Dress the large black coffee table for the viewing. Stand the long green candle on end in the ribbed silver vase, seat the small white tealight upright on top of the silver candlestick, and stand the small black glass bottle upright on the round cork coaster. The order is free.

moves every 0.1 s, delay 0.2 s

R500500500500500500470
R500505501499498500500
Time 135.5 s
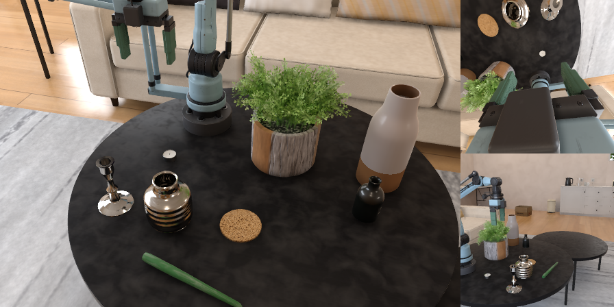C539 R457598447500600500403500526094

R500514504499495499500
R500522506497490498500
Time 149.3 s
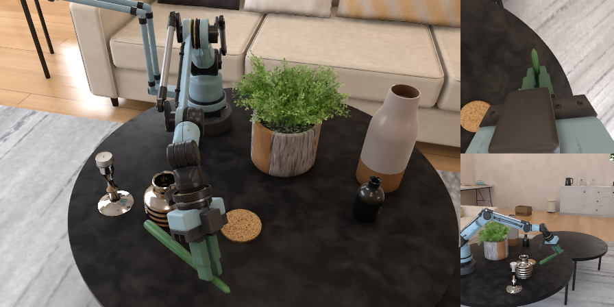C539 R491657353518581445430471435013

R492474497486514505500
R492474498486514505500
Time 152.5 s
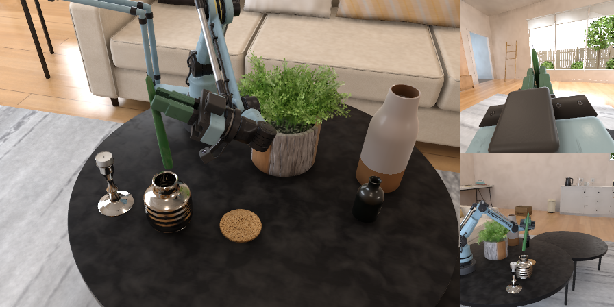C539 R465597408410456499505489599013

R499505507
R500502503498502501500
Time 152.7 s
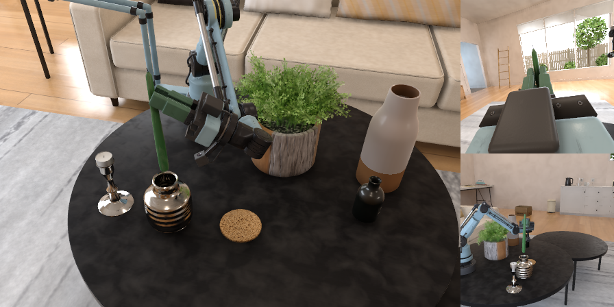C539 R464598411412454509512497599013

hold
R500500500
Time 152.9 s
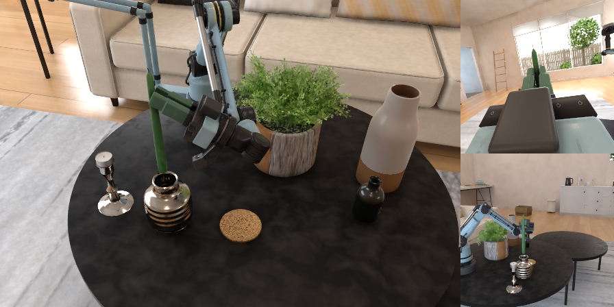C539 R464599413413453513515500599013

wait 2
R500510500
R501521500
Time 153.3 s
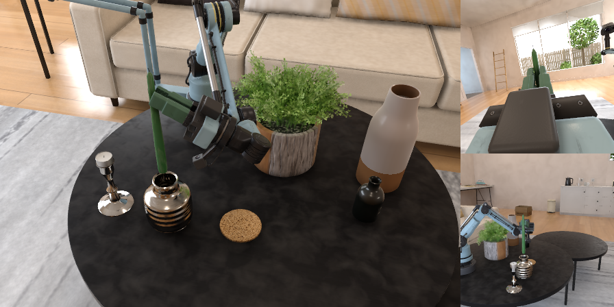C539 R464599413413453514515501599013

R501534500
R501543499
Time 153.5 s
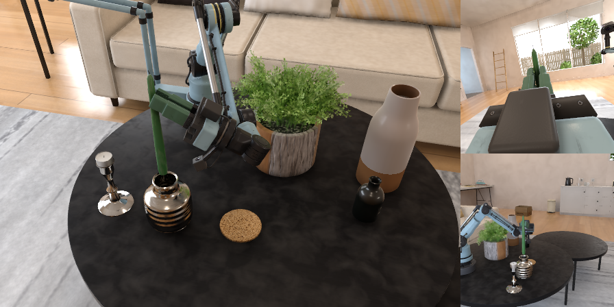C539 R464601413413453513515500599013

R500549499
R500549500
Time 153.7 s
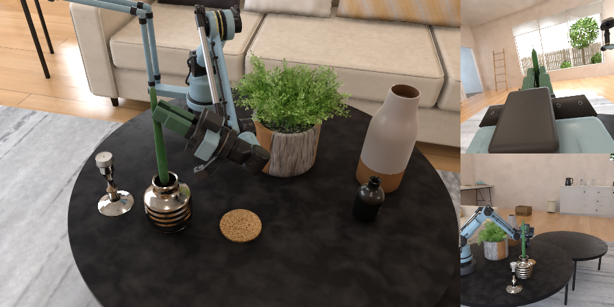C539 R464609413413453513515500599013

R499544501
R500536500
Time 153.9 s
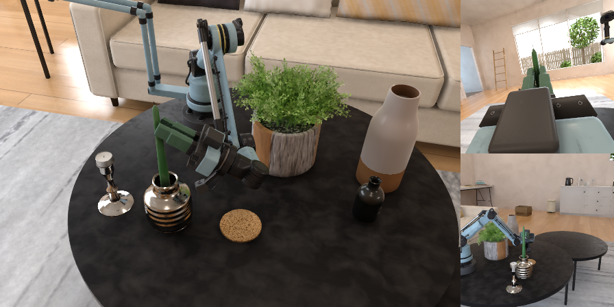C539 R465619413413452513515500599013

R500528500
R500521500
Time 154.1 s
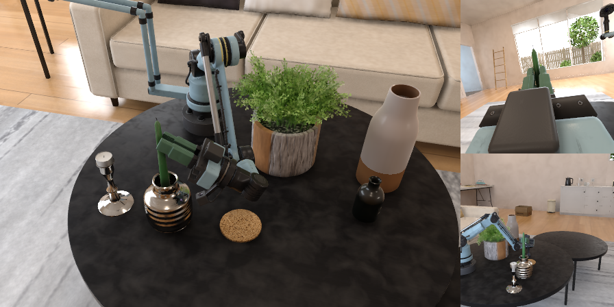C539 R464628413413453513515500599013

R499514500
R500509500
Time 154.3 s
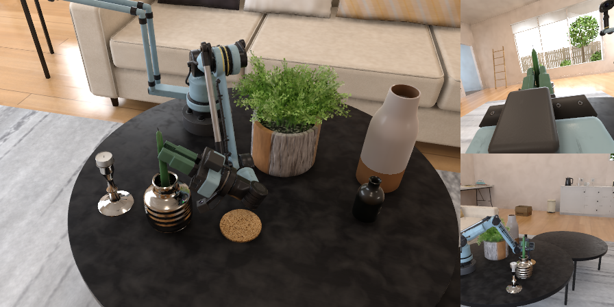C539 R465633413413453513515500599013

R500505500
hold
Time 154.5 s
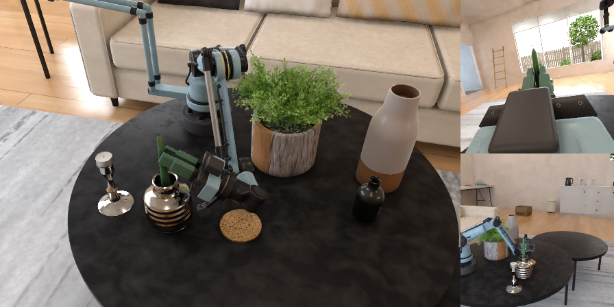C539 R464635413413453513515500599013

hold
R499502500500500499529
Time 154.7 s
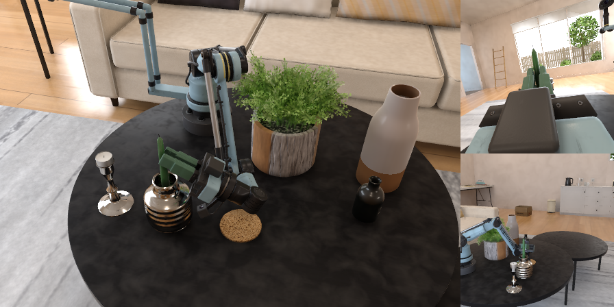C539 R465636413413452513515500599013

hold
hold
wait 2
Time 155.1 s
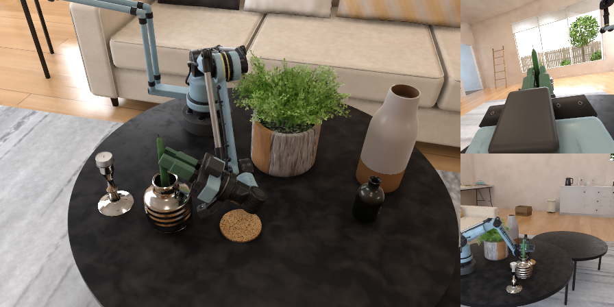C539 R464636413413453513515500599018

hold
hold
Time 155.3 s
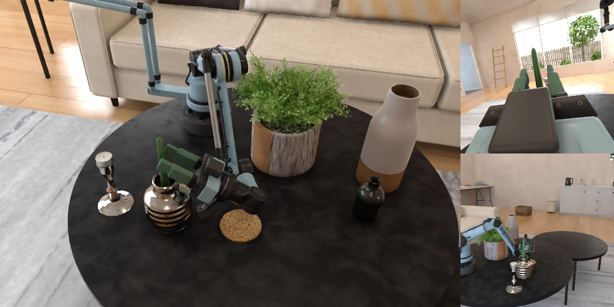C539 R464636413413453513515500599042

hold
R500488500500500499500
R500476500501499497500
R500465499501495492500
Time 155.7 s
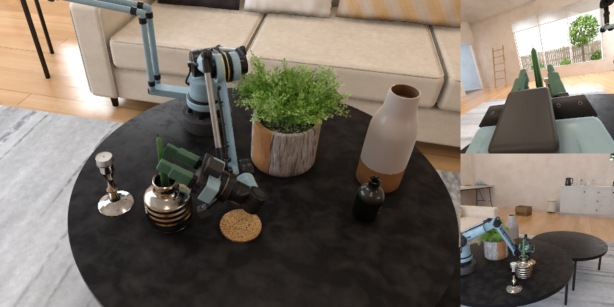C539 R464636413413453513515500599042

R500461497501492487500
R502460496501491484500
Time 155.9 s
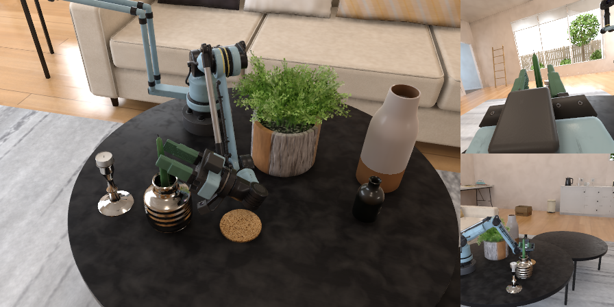C539 R464632413412455513515500599042

R504461496501490483500
R507461496501490482500
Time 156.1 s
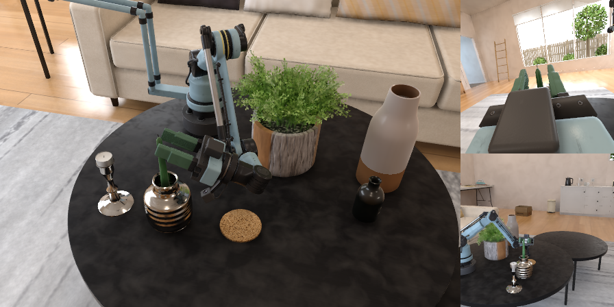C539 R464622412406465506508498600042

R510463495500490482500
R515465494500491482500
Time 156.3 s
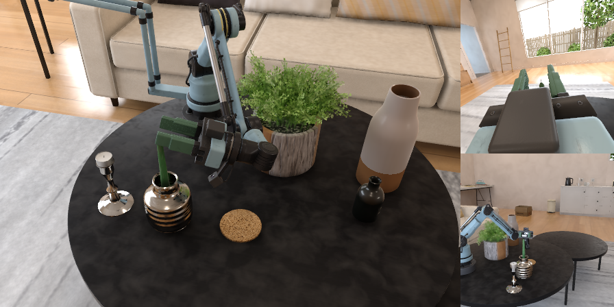C539 R465616411403474501502497600042

R520468493500492482500
R527473493500492481500
